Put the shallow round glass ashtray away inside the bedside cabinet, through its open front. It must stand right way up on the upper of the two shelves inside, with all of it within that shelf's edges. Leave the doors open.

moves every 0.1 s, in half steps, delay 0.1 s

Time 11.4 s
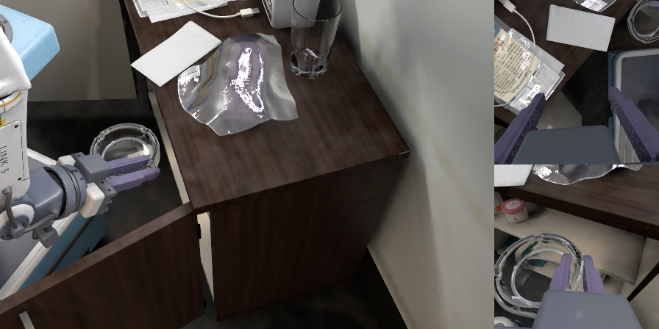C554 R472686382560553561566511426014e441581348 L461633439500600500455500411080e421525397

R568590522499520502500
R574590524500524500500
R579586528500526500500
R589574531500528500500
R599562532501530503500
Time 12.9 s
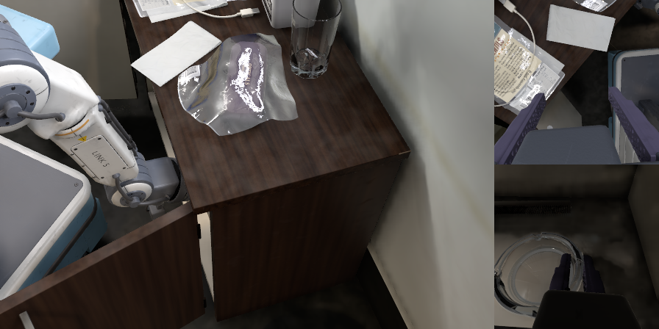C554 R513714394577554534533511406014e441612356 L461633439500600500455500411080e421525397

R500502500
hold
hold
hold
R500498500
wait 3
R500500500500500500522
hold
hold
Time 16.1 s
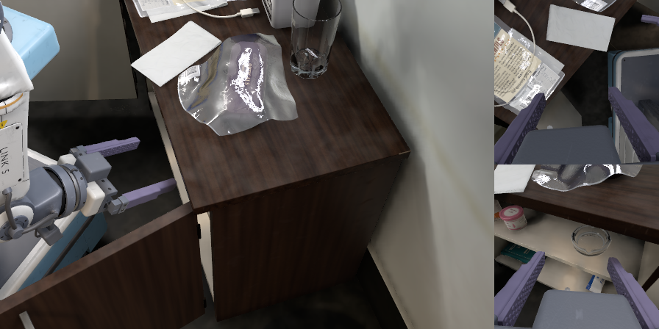C554 R472683382562549562566511426080e441580348 L461633439500600500455500411080e421525397

hold
hold
hold
hold
hold
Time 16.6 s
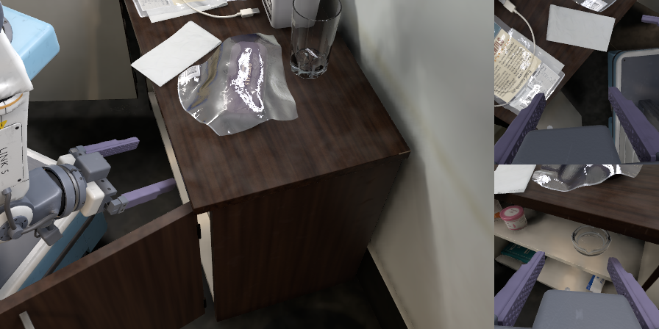C554 R472683382562549562566511426080e441580348 L461633439500600500455500411080e421525397

hold
hold
hold
hold
hold
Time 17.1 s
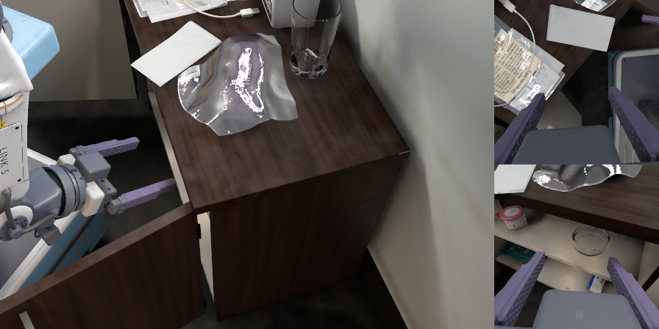C554 R472683382562549562566511426080e441580348 L461633439500600500455500411080e421525397

done
